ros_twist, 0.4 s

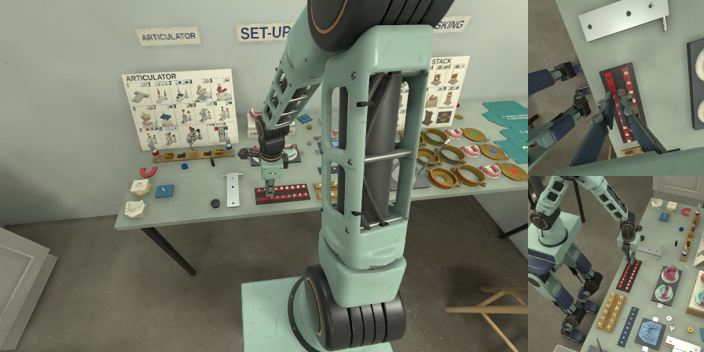R 410 63 57, 1 0 -100, 100 -2 1, 10. Base. Camera -6 127 674, 61 -7 -79, -11 -99 0

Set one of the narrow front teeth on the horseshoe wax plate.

twist: {linear: {x: -0.011, y: -0.001, z: -0.033}, angular: {x: 0.00, y: -0.01, z: 0.04}}
gripper: {position: 0.010}
cmd_vel: {linear: {x: 0.000, y: 0.000}, angular: {z: 0.000}}
